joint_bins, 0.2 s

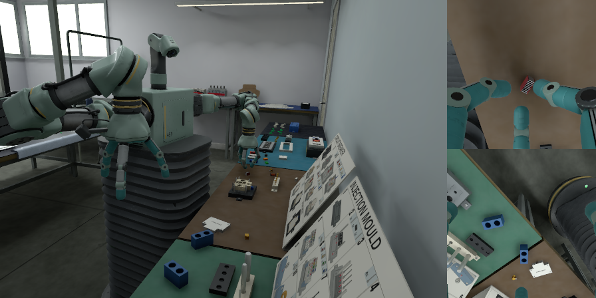R joints 155 86 -127 114 -135 149 30, 314 -477 241, 0 0 -100, -49 87 0, 142, tips 0 -82 147, 71 41 147, -71 41 147. L joints 94 71 -104 143 -128 100 76, 301 300 48, 0 0 -100, 83 56 0, 29, tips 0 23 146, 19 -11 145, -19 -11 145. Torso joints 317. Base. Camera 763 -942 485, -41 87 -26, 90 44 4

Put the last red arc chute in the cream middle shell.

128 128 128 128 128 128 128 255 128 128 128 128 128 128 128 128 128 128 128 128 128 128 128 128 62 128 128 128 128 128 128 128 128 128 128 128 128 128
